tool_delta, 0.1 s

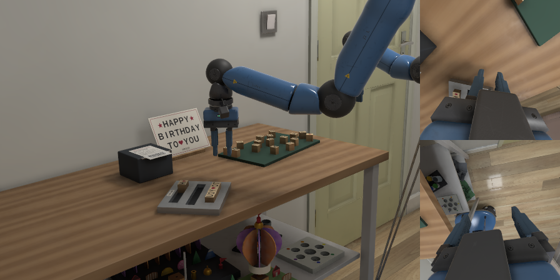R 516 408 1910, 0 100 0, 75 0 66, 94. L 17 428 1400, 0 100 0, 99 0 -11, 28. Base. Camera 505, -1 27 96, 100 4 0

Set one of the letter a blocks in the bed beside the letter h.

R500500500 L550533499499500497500 B500500500
